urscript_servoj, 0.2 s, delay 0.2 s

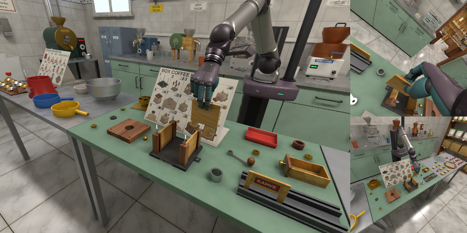R joints 38 41 20 75 -5 30 -13, 664 -243 219, 0 0 -100, 98 -18 0, 1, tips 15 38 124, 24 55 125, 6 55 125, -9 40 60, -19 37 57. Torso joints 667. Base. Camera 1167 -172 419, -84 -30 -45, -35 93 4
servoj([0.6623, 0.7166, 0.3416, 1.3036, -0.0941, 0.5224, -0.2300])
rq_move(252)
set_thumb([0.015, 0.038, 0.124])
set_index([0.024, 0.055, 0.125])
set_middle([0.006, 0.055, 0.125])
set_ring([-0.009, 0.040, 0.060])
set_little([-0.019, 0.037, 0.057])
set_torso([0.667])
set_base([0.000, 0.000, 0.0000])

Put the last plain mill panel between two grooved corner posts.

servoj([0.7913, 0.7201, 0.4001, 1.2850, -0.0567, 0.5649, -0.3505])
rq_move(255)
set_thumb([0.016, 0.051, 0.119])
set_index([0.023, 0.049, 0.123])
set_middle([0.006, 0.048, 0.122])
set_ring([-0.010, 0.040, 0.060])
